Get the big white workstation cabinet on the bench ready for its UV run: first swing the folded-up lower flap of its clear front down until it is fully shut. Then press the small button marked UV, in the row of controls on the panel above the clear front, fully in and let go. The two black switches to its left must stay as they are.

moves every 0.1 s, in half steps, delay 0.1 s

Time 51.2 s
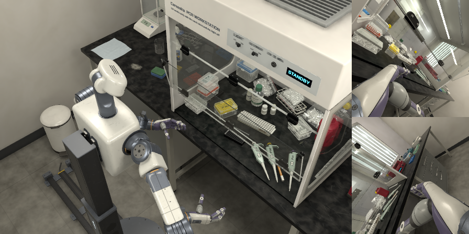C545 R531891497554507584582519446096t515488623i521606624m504606625r487607622l472604602e494821424 L488891612566508425425506434096t515512623i521394624m504394625r487393622l472396602e361865631

hold
Lt507496501i500497499m500499500
Lt537474501i501491496m500491499r500496499
Lt558443487i503475486m500478495r499487495l497496497
Lt551418467i505470479m500461483r497472485l494491493
Lt511411453i505470475m500464479r496469480l490484486
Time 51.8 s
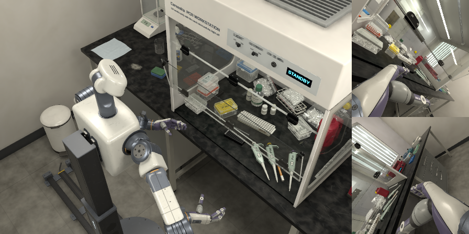C545 R531891497554507584582519446096t515488623i521606624m504606625r487607622l472604602e494821424 L488891612566508425425506434090t551489624i522385620m504384624r487388620l471395602e361865631

Lt486438463i503484485l491484485
Lt479468482i501495495m501491491r498491492l494492492
Lt489491496i500501500m501498498l497497497
Li499519511m500511508r500504503l499500500
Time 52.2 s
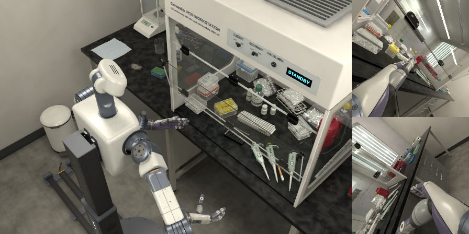C545 R531891497554507584582519446096t515488623i521606624m504606625r487607622l472604602e494821424 L488891612566508425425506434033t563401577i526359600m504348604r483358601l462381590e361865631

Lt501502502i497541511m500537517r501523513l501508505
Lt501503503i497552501m500554510r503547512l504528509
Lt503503502i498539492m500550498r503549503l506543503
Lt504503501m500531494r502537494l505536495
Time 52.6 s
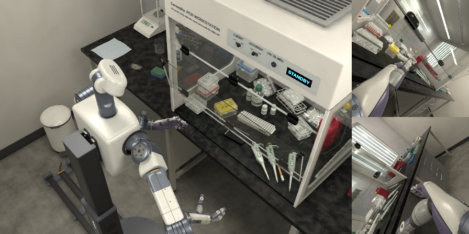C545 R531891497554507584582519446096t515488623i521606624m504606625r487607622l472604602e494821424 L488891612566508425425506434000t561401578i524401613m504383619r484382614l463393598e361865631

Lr501518494
Lt502502501m500506498r500508497l501506497
Lr500504498l501504497
Rt507504501i500503499m500501500 Lr500502498l501503498
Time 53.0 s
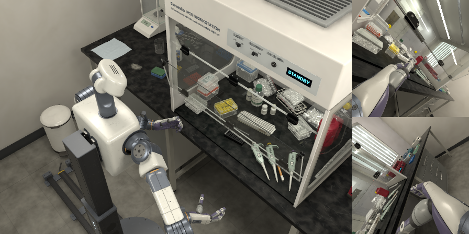C545 R531891497554507584582519446096t515488623i521606624m504606625r487607622l472604602e494821424 L488891612566508425425506434000t565404579i523419605m504414613r487420608l468429593e361865631

Rt537527501i501509496m500509499r500504499
Rt558557487i503525486m500522495r499513495l497504497
Rt551582467i505530479m500539482r497528485l494509493
Rt511588453i505530475m500536479r496531480l490516486
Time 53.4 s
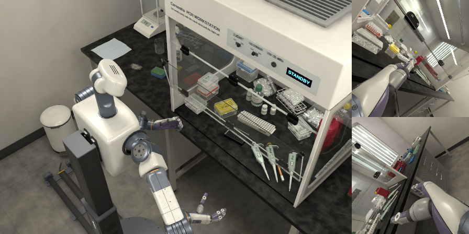C545 R531891497554507584582519446089t551511624i522615620m504616624r487612620l471605602e494821424 L488891612566508425425506434000t565404580i523419605m504416611r487422606l469432591e361865631

Rt486562463i503516485r496522484l491516485
Rt480532481i501505495r498509492l494508492
Rt489510495i499499501m501499500
Rt495495505i493475519m500477515r500488509l499499500
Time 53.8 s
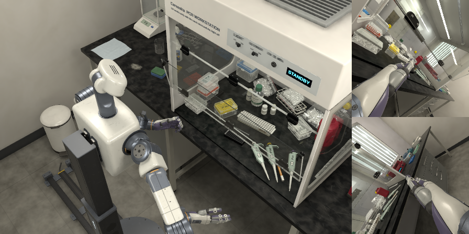C545 R531891497554507584582519446033t563598577i526641600m504652604r483642601l462619590e494821424 L488891612566508425425506434000t565404580i523419605m504416611r487422606l469432591e361865631

Rt492479512i491442527m500425517r502445520l502477512
Rt482465511i493422519m501400482r506408495l510439505
Rt471456500i497439506m502421455r507417461l515425476
Rt472464493m502465455r504454448l512448456
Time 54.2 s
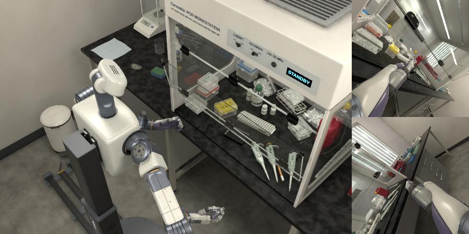C545 R531891497554507584582519446000t551582588i517586629m504578620r486586620l466590605e494821424 L488891612566508425425506434000t565404580i523419605m504416611r487422606l469432591e361865631

Rt480475493i500489498
Rt492490497m501499494l503498487
Rt496497497i500497499m500500498r500499496l501500495
R504494504502500496500t498498499i501494498r500500498 L504496500502500500500
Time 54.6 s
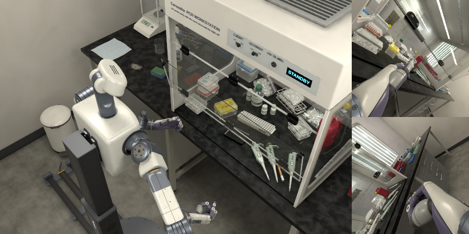C545 R531891497554507584582519446000t523546582i517553626m506543575r490540568l478538562e494821424 L488891612566508425425506434000t565404580i523419605m504416611r487422606l469432591e361865631

R510486509504502492500 L508492498504498500500
R517472519507506486500t499499500i500497499 L516484497508498500500
R523456527509508478500i500498500 L520476493512496501500
R532440536512508471500 L527466491516496499500
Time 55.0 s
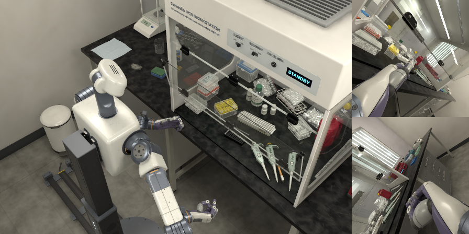C545 R532888499556502583582516445000t521544581i517548624m506543574r490540566l478538559e493823425 L489889612567510426426508434000t565404580i523419605m504416611r487422606l469432591e361865631

R540430538512510467500i500499500 L529460488520494499500
R546420543510510465500i500501500 L531450484524494499500
R550412543506508462500 L531442480526494499500
R550406541502506462500 L529438478526494497500
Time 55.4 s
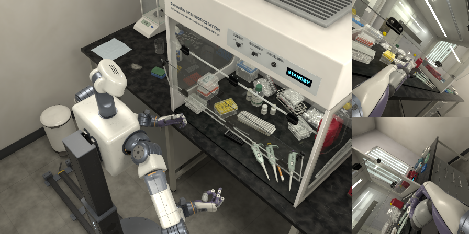C545 R540873506559483579580503440000t521544580i517547624m506543574r490540566l478538559e490829426 L495882610569519431428517433000t565404580i523419605m504416611r487422606l469432591e364865631

R550404537500506464500i500499500e529506516 L525436475526494497500
R550402535496506466500e537494514 L524432473526494497500
R550400533492504465500i500499500e541482512 L522430473526494495500
R548398531488502465500i500501500e545468511 L520430471526494495500
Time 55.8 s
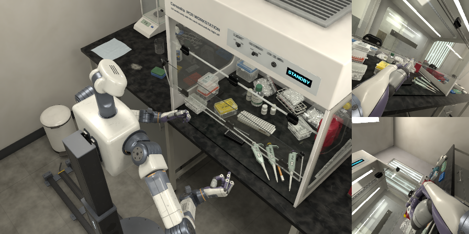C545 R550853514556469576576482437000t521544580i517547624m506543574r490540566l478538559e496831429 L501869605572531438431530434000t565404580i523419605m504416611r487422606l469432591e368866633

R549396527486500467500e551452511 L516428471526494495500
R547396523484500469500e559428511 L514428471526496495500
R545396519482500469500i500502501 L512428471524496495500
R539404520482498471500i500502501e540424508 L510436472522496495500e545492519
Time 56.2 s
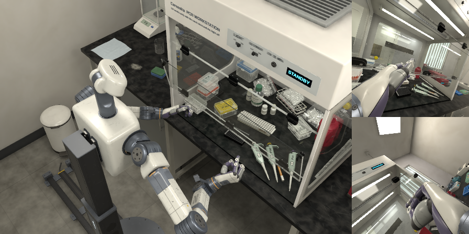C545 R560832520549464579568460439000t521544580i518546624m506543574r490540566l478538559e506821431 L504855600576539448435544438000t565404580i523419605m504416611r487422606l469432591e375865636

R529424518483498477500e495476490 L507450478518496497500e539494514
R524438509485500481500e461516478 L505456482516496497500e535496510
R520438503487500483500e457528478 L505458480514496497500e534496506
R524424505483498481500e453536479 L505448478518494497500e546494509
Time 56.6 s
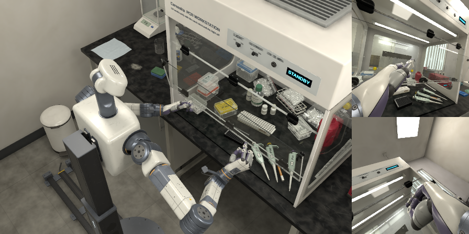C545 R567816524542466584560441446000t521544580i518548625m506543574r490540566l478538559e508813430 L506844596578544456438554443000t565404580i523419605m504416611r487422606l469432591e383864639

R532408510475498475500e457544486 L509438474522494495500e560492509
R535398510471500472500e466544494 L512432473524494495500e572488508
R534396508469500472500e486522499 L512432473526494495500
R528396508469500474500e502498500 L509432474526492497500
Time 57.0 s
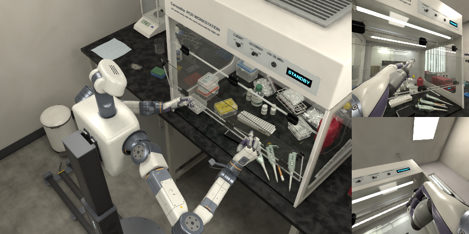C545 R572798526536473589550424457000t521544580i518548625m506543574r490540566l478538559e501820427 L508832591581547466442564449000t565404580i523419605m504416611r487422606l469432591e395862641

R526394507469502476500e516478503 L509432476526492497500
R522392509469504478500e520474503 L511436479526492497500
R519394511467506478500e524470505 L513440481524492497500
R515394511467510480500e524472507 L515442485524490499500
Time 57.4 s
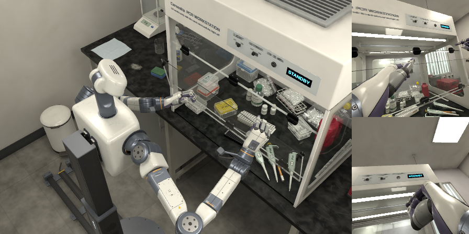C545 R577777528533487594535410475000t521544580i518548625m506543574r490540566l478538559e503817428 L510819587584551479446573459000t565404580i523419605m504416611r487422606l469432591e411858642

R511394511467514482500e526468509 L517444487526490499500
R505396510469516484500 L519450491526490501500
R501398514469518486500 L520454495526490503500
R499402516470524490500 L526458501524488503500
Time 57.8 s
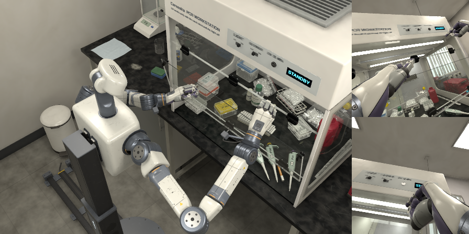C545 R580757530540505592522402495000t521544580i518548625m506543574r490540566l478538559e508810430 L513808584585553494448580469000t565404580i523419605m504416611r487422606l469432591e426850641

R497408516470528492500 L530464506524488505500
R491414516472528494500 L532474510522490507500
R489422517474530499500 L533478514520490507500e536454506
R489432515480532501500 L531486518518490507500
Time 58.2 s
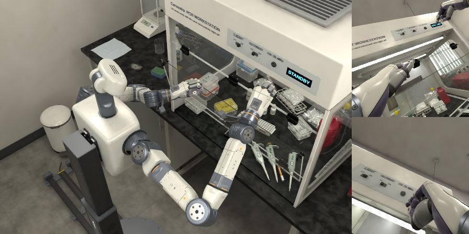C545 R580739534555520581517402513000t521544580i518548625m506543574r490540566l478538559e515801434 L519800586583556510447582479000t565404580i523419605m504416611r487422606l469432591e437840640

R489444513486530501500 L527492518514492507500
R491458512490524501500 L523496515510494507500
R493472510492516502500 L519498513506496504500
R498486504496510502500 L512500509
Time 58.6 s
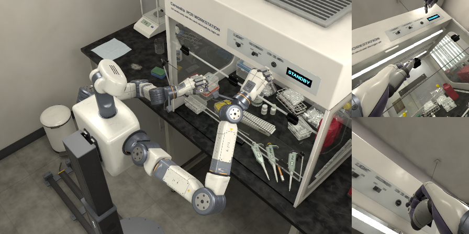C545 R578727536570529566521404520000t521544580i518548625m506543574r490540566l478538559e521791440 L525799590579558520444581484000t565404580i523419605m504416611r487422606l469432591e442834641

R500494500
hold
hold
hold
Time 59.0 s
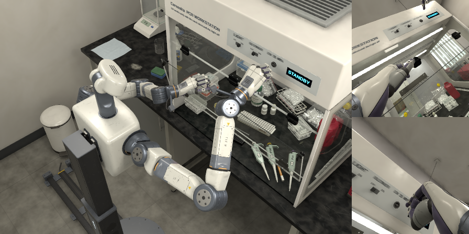C545 R578725536572531562523405521000t521544580i518548625m506543574r490540566l478538559e522789441 L526799591578559521444581484000t565404580i523419605m504416611r487422606l469432591e442833641

L510510509
L519520519
L524532531
L524538535500498500500e473512515
L520542531
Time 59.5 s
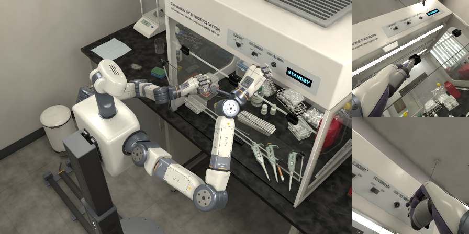C545 R578725536572531562523405521000t521544580i518548625m506543574r490540566l478538559e522789441 L529802594578559522444581484000t565404580i523419605m504416611r487422606l469432591e439835642

L515542523
L509544515
L504542506
L494538494
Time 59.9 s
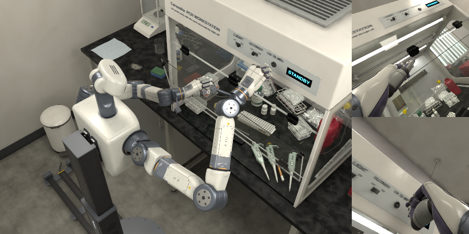C545 R578725536572531562523405521000t521544580i518548625m506543574r490540566l478538559e522789441 L532811599578559522444581484000t565404580i523419605m504416611r487422606l469432591e434839644

L485532485
L475524479
L468518472e494514494
R498500500 L458518462500500502500i500504499e496514492
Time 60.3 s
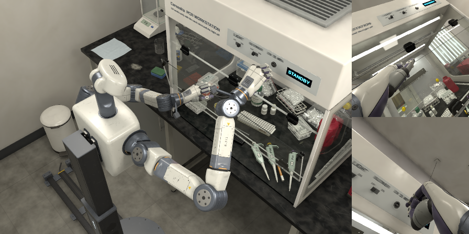C545 R578725536572531562523405521000t521544580i518548625m506543574r490540566l478538559e522789441 L530817597578558522444581484000t565404580i523416606m504416611r487422606l469431591e431844642

L450524455i501505498
L443534447500502502500i501506498
L435546440500502502500i501507498
L431558438500502504500i500507498e480544471
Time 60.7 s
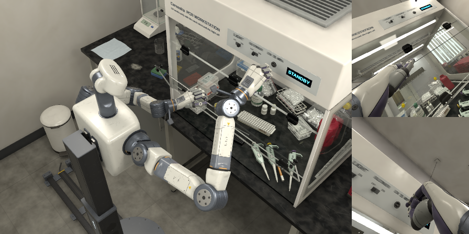C545 R578725537572531562523405521000t521544580i518548625m506543574r490540566l478538559e522789441 L521822590577559523443580483000t565404580i523416606m504416611r487422606l469432591e430848640

L433568440500500504500i500507498e473544472
L439578445500500504500e466546472
L445588451500500504500i500505498e455548473
L454596461500502506500i500504498e449542481
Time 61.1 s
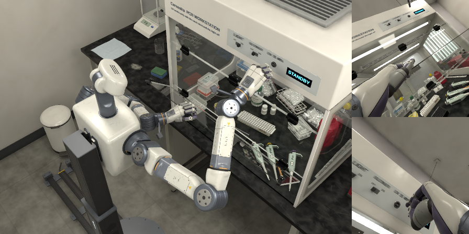C545 R578725537572531562523405521000t521544580i518548625m506543574r490540566l478538559e522789441 L509835579576561522441579483000t565404580i523420605m504416611r487422606l469432591e424858634

L466602470e447536487
L477608481e448528491
L487610489i500502500e452520495
L500610500500500500500i500501500e460514500
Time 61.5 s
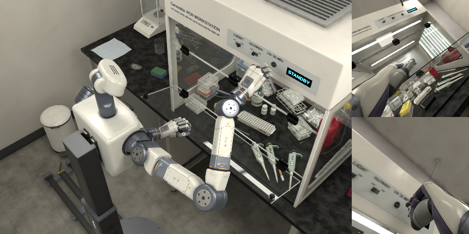C545 R578725536572531562523405521000t521544580i518548625m506543574r490540566l478538559e522789441 L501855572575563521439578483000t565404580i523422603m504416611r487422606l469432591e414865631

L511610511500500498500i500500501e470510500
L523608521500500496500i500499501e480506501
L532604530i500497501e490502501
L544596539500500498500e502498500
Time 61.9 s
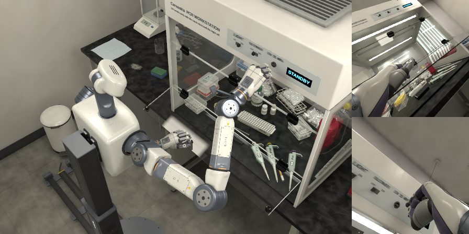C545 R578725536572531562523405521000t521544580i518548625m506543574r490540566l478538559e522789441 L503877573576562522441579483000t565404580i523423604m504416611r487421605l469432591e407868631

L552588545500500498500e512496499
L561578551500500496500e520494497
L567568558500500496500r500500502e528494496
L571556562500500496500e534490498
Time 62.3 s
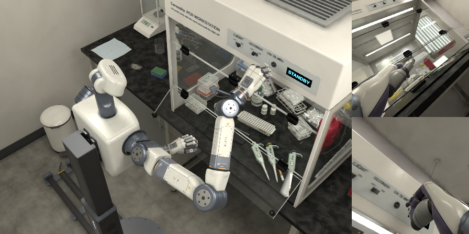C545 R578725536572531562523405521000t521544580i518548625m506543574r490540566l478538559e522789441 L512895582577560522443580484000t565404580i523420604m504416611r487423604l469432591e409867630

L573544564e538488498
L569528560500500498500r500497502e536488498
L561516553500500498500r499496503e534486498
L552506545500500498500m501498501r499495503e530486500
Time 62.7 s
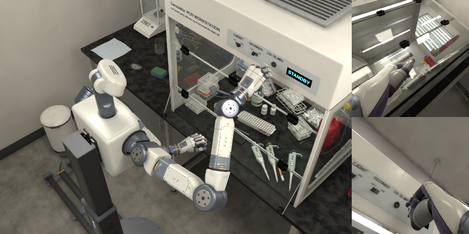C545 R578725536572531562523405521000t521544580i518548625m506543574r490540566l478538559e522789441 L525905593579557523445582485000t565404580i523420604m505417610r487425605l469432591e416866629

L546502541500500498500r499494503
L542500536r499493502
L538498534498500500500r498492502
L536494532r498492501
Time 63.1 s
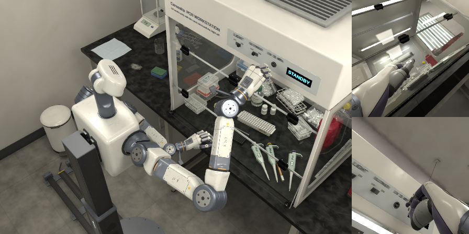C545 R577725536572531562523405521000t521544580i518548625m506543574r490540566l478538559e522789441 L533906600580556523446583485000t565404580i523420604m506415611r488425606l469432591e421864628

L532494530m499500501r498492501
L525494523r498492501
hold
Lr498491501
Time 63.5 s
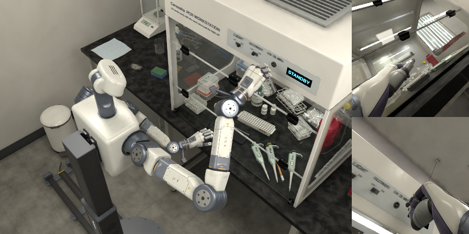C545 R577725536572531562523405521000t521544580i518548625m506543574r490540566l478538559e522789441 L537906603580555523447584486000t565404580i523420604m506416611r487424606l469432591e423863628

hold
Lm499498500r498490501
R511506513 L509494513r497490501
R517512521 L500492508m498498500r497490501
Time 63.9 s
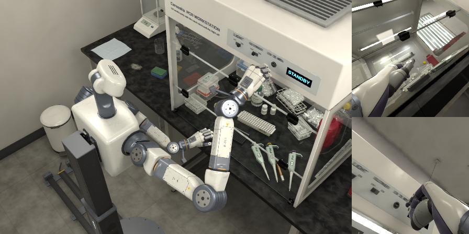C545 R577725536572531562523405521000t521544580i518548625m506543574r490540566l478538559e522789441 L537906603581554523448584486000t565404580i523420604m505417611r487424606l469432591e423863628

R526516534 L482488499r497490502
R534516542500498500500 L463486488e473500523
R534510542 L443484473m501501500r500499501e463502524
R528504532 L428480464r502506499e453506521
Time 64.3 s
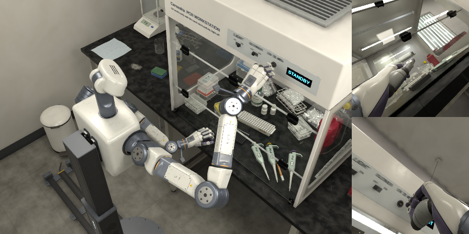C545 R582727541572531562523405521000t521544580i518548625m506543574r490540566l478538559e524787443 L533904602580555524447583485000t565404580i523420604m504415611r484414607l469432591e420863630

R521500519 L424478462r502508498e451508515
R517500513e511496515 L432482464e455508512
R517500515 L447488473e466506506
R519502517 L461490480e476504505
